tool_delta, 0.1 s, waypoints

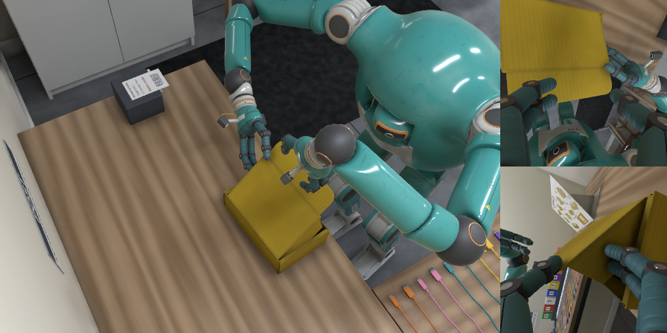R 47 1063 701, 25 17 -95, -38 92 6, 54, tips 0 -35 145, 12 34 146, -12 38 146. L 121 943 610, -17 90 39, -59 -42 70, 66, tips 0 42 146, 12 -41 146, -12 -41 147. Base. Camera 1199, 2 84 54, 100 -2 0

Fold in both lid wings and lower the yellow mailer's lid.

R503498495500500500491t500504500i500496499m500494499 L484526537499501501501t500500500i500500500m500500500 B500500500
